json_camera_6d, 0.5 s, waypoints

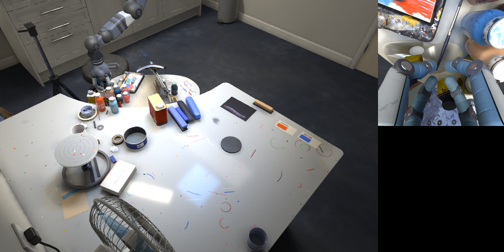R -456 -215 1406, -1 67 74, -61 58 -54, 23, tips 0 -20 147, 19 0 146, 0 19 146, -20 0 146. Base. Camera 953, 1 -67 -74
{"arm": {"position": [-0.456, -0.215, 1.406], "rotation": [0.791, 0.458, -0.406, -0.611, 0.580, -0.539], "gripper": 0.023, "thumb": [0.000, -0.020, 0.147], "index": [0.019, 0.000, 0.146], "middle": [0.000, 0.019, 0.146], "ring": [-0.020, 0.000, 0.146]}, "base": [0.000, 0.000, 0.000]}

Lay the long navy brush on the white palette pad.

{"arm": {"position": [-0.454, -0.191, 1.435], "rotation": [0.791, 0.457, -0.407, -0.612, 0.584, -0.533], "gripper": 0.024, "thumb": [0.000, -0.020, 0.147], "index": [0.019, 0.000, 0.146], "middle": [0.000, 0.020, 0.146], "ring": [-0.020, 0.000, 0.146]}, "base": [0.000, 0.000, 0.000]}
